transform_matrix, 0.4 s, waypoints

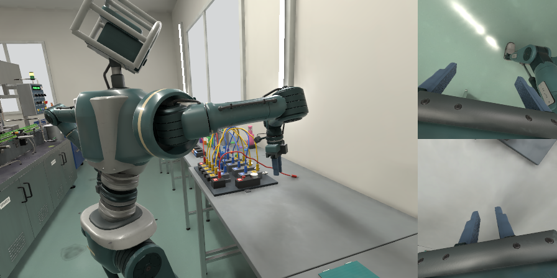R 530 -271 975, 2 -10 -99, 99 17 0, 29. L 88 404 791, 0 -2 -100, 0 -100 2, 110. Base. Camera -300 -683 1332, 70 68 -22, 68 -73 -6
right matrix: -0.166 0.986 0.018 0.530 0.981 0.167 -0.100 -0.271 -0.101 0.001 -0.995 0.975; gripper: 0.029
left matrix: 1.000 0.002 -0.002 0.088 0.002 -1.000 -0.016 0.404 -0.002 0.016 -1.000 0.791; gripper: 0.110
base: 0.000 0.000 0.000

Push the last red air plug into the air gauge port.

right matrix: -0.339 0.929 0.151 0.571 0.849 0.371 -0.376 -0.355 -0.405 0.001 -0.914 0.979
left matrix: 1.000 0.001 -0.001 0.089 0.001 -1.000 -0.015 0.404 -0.001 0.015 -1.000 0.791
